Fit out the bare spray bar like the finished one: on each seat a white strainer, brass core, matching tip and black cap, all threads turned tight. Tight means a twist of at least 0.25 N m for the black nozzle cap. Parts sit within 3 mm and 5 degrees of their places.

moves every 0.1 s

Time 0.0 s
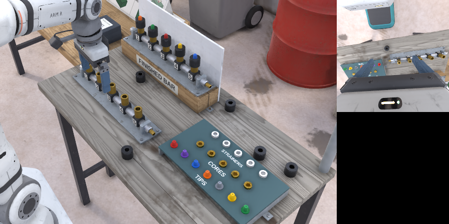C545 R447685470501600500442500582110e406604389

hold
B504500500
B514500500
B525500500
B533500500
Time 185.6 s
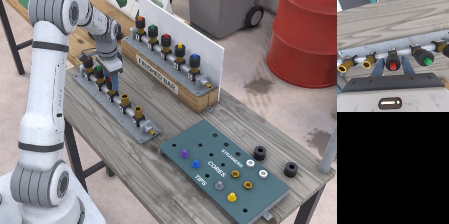C545 R446742529500600500437500577047e432625457

R500499500500480500500
hold
hold
R500500500500500500460
R500500500500500500460
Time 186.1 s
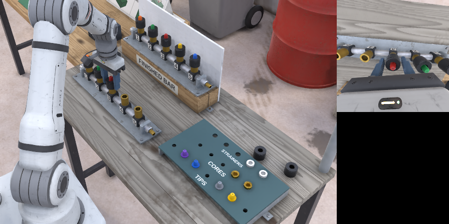C545 R446742529500600500424500565045e432625457

R500500500500500500460
R500500500500500500463
hold
hold
R500500500500511500500
R500500500500530500500
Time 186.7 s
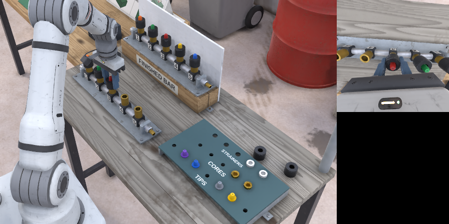C545 R446742529500600500428500569036e432625457

R500500500500543500500
R500500500500547500500
R500500500500548500500
R500500500500548500500
R500500500500547500500
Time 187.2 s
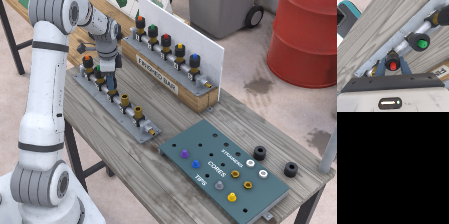C545 R446742529500600500506500600036e432625457

R500500500500547500500
R500500500499542500500
R500500500499533500500
R500500500499524500500
R500500500499518500500
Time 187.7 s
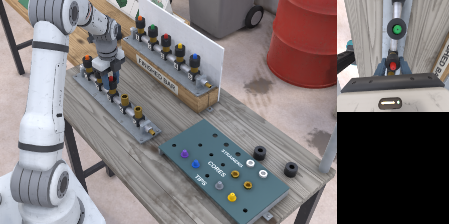C545 R446742529500600500567500574036e432625457

R500500500500512500500
hold
R500500500500503500500
hold
hold
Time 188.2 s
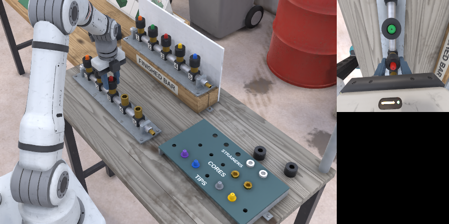C545 R446742529500600500574500567036e432625457

R500500500499502500511
hold
hold
R500500500500501500500
hold
hold
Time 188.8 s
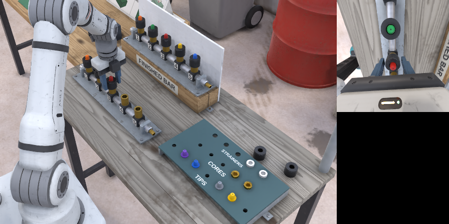C545 R446742529500600500575500566047e432625457

R500487499
R501473499500500500487
R504467497
R509471493500499500500
R522483484500497500500
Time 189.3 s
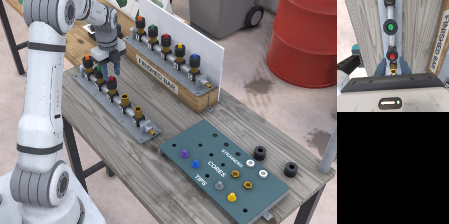C545 R448730528500600500575500566034e431620451

R535495474500494500500
R543503469499489500500
R545505468499485500500
R545506468500482500500
R545506467500479500500
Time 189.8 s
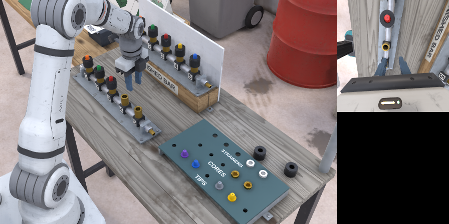C545 R470730512500600500558500581034e440617442

R545506467500478500500
R545506468500478499500
R545506468500478499500
R544506468500478500500
R544506468500478500500
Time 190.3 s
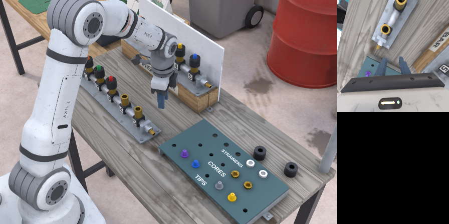C545 R495733494499600501520500598034e450617436

R545506468500478499500
R545505468500478499500
R545505468500478499500
R545506468499478499500
R545506468499478499500
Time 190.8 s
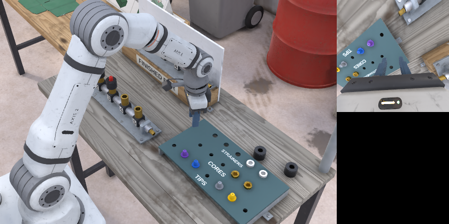C545 R520737477500600500479500598034e463620431

R545506468500477500500
R545506468500478500500
R545506468500480499500
R545506469500482499500
R545507468500487499500
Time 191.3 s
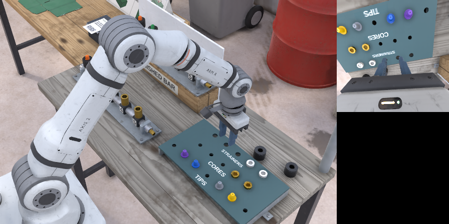C545 R544740459500600500444499583034e477627425

R543509469500491500500
R533511476500495500500
R522512484
R511507492499500499500
hold
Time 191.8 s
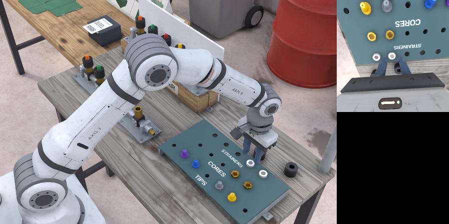C545 R560745448499600500437499577034e488634421

hold
hold
R500509499
R500518498
R499520499
